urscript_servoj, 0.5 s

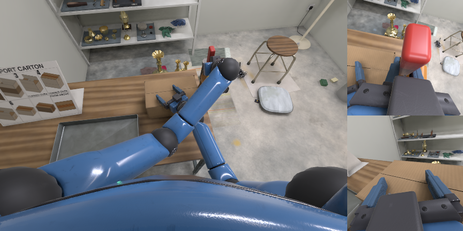R joints -20 -1 94 50 -23 -51, 583 35 140, 78 60 -19, 61 -79 0, 94. L joints -45 39 79 -35 -84 46, 634 -164 268, 73 7 -68, 13 -99 4, 27. Torso joints 729. Base. Head 0 62. Camera 93 -2 806, 47 0 -88, 0 -100 0
servoj([-0.3446, -0.0137, 1.6461, 0.8785, -0.3993, -0.8988]) # right
rq_move(1) # right
servoj([-0.7876, 0.6809, 1.3723, -0.6082, -1.4697, 0.8068]) # left
rq_move(181) # left
set_torso([0.729])
set_base([0.000, 0.000, 0.0000])
set_head([-0.0011, 1.0807])

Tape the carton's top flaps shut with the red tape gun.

servoj([-0.3479, -0.0115, 1.6306, 0.8423, -0.4127, -0.8750]) # right
servoj([-0.7778, 0.7256, 1.4313, -0.6048, -1.5609, 0.7388]) # left
rq_move(255) # left
set_base([0.000, 0.000, -0.0004])
